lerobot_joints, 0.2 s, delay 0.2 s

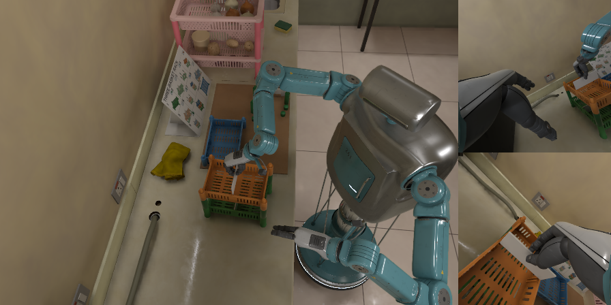R joints 111 26 -105 98 67 -89 100, 538 -150 262, 0 -5 -100, 88 -48 2, 0, tips 15 40 124, 21 55 125, 4 54 125. L joints 57 56 -23 113 88 -65 17, 483 201 395, 18 -51 -84, -79 44 -43, 96, tips 16 13 123, 21 -104 125, 4 -107 125. Torso joints 414. Base. Camera 749 546 1418, -16 -56 -81, -93 35 -6
{"right_j1.pos": 110.5, "right_j2.pos": 26.4, "right_j3.pos": -105.1, "right_j4.pos": 98.0, "right_j5.pos": 67.0, "right_j6.pos": -89.3, "right_j7.pos": 99.6, "right_grip.pos": 0, "right_thumb_x.pos": 15.2, "right_thumb_y.pos": 40.0, "right_thumb_z.pos": 124.1, "right_index_x.pos": 21.0, "right_index_y.pos": 54.6, "right_index_z.pos": 125.2, "right_middle_x.pos": 3.6, "right_middle_y.pos": 53.8, "right_middle_z.pos": 125.2, "left_j1.pos": 57.5, "left_j2.pos": 55.9, "left_j3.pos": -22.7, "left_j4.pos": 113.4, "left_j5.pos": 87.9, "left_j6.pos": -64.9, "left_j7.pos": 17.3, "left_grip.pos": 100, "left_thumb_x.pos": 15.5, "left_thumb_y.pos": 12.5, "left_thumb_z.pos": 122.7, "left_index_x.pos": 20.9, "left_index_y.pos": -104.2, "left_index_z.pos": 124.7, "left_middle_x.pos": 4.4, "left_middle_y.pos": -106.7, "left_middle_z.pos": 125.3, "t1.pos": 414.5, "forward.pos": 0.0, "left.pos": 0.0, "turn_left.pos": 0.0}

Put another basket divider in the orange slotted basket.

{"right_j1.pos": 109.8, "right_j2.pos": 25.7, "right_j3.pos": -105.3, "right_j4.pos": 97.3, "right_j5.pos": 66.5, "right_j6.pos": -89.0, "right_j7.pos": 100.0, "right_grip.pos": 0, "right_thumb_x.pos": 15.4, "right_thumb_y.pos": 50.5, "right_thumb_z.pos": 120.3, "right_index_x.pos": 20.1, "right_index_y.pos": 47.2, "right_index_z.pos": 122.2, "right_middle_x.pos": 3.9, "right_middle_y.pos": 50.2, "right_middle_z.pos": 123.6, "left_j1.pos": 57.5, "left_j2.pos": 55.9, "left_j3.pos": -22.7, "left_j4.pos": 113.3, "left_j5.pos": 87.9, "left_j6.pos": -64.8, "left_j7.pos": 17.3, "left_grip.pos": 100, "left_thumb_x.pos": 15.6, "left_thumb_y.pos": 12.2, "left_thumb_z.pos": 122.4, "left_index_x.pos": 21.5, "left_index_y.pos": -105.4, "left_index_z.pos": 124.2, "left_middle_x.pos": 4.5, "left_middle_y.pos": -106.6, "left_middle_z.pos": 125.0, "t1.pos": 414.5, "forward.pos": 0.0, "left.pos": 0.0, "turn_left.pos": 0.0}
